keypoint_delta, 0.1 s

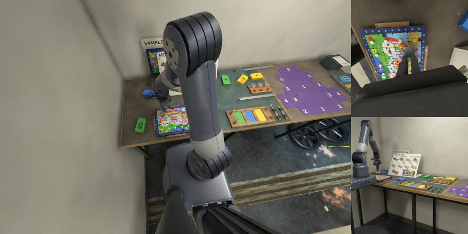R -70 647 398, 0 100 -1, -38 1 92, 11. Base. Camera 732, 0 88 47, 100 0 0

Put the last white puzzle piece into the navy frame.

R538501496506501508495501491 B500500500
